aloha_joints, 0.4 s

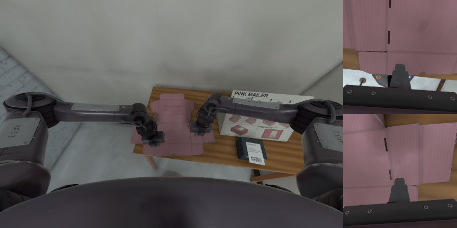R joints 73 42 -101 100 -67 -14 145, 427 -153 60, 0 7 -100, 1 -100 -7, 0. L joints 77 36 -109 111 -59 -17 161, 364 78 66, 1 -16 -99, 1 -99 16, 0. Torso joints 811. Base. Head 0 55. Camera 127 0 711, 57 0 -82, 0 -100 0
[1.346, 0.630, -1.901, 1.938, -1.036, -0.292, 2.810, 0.00, 1.282, 0.726, -1.762, 1.745, -1.167, -0.244, 2.537, 0.00, 0.811, 0.000, 0.000, 0.000, 0.001, 0.960]

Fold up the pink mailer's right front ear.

[1.345, 0.630, -1.901, 1.934, -1.036, -0.288, 2.806, 0.00, 1.264, 0.932, -1.796, 1.960, -1.189, -0.348, 2.534, 0.00, 0.811, 0.000, 0.000, 0.000, -0.001, 0.959]
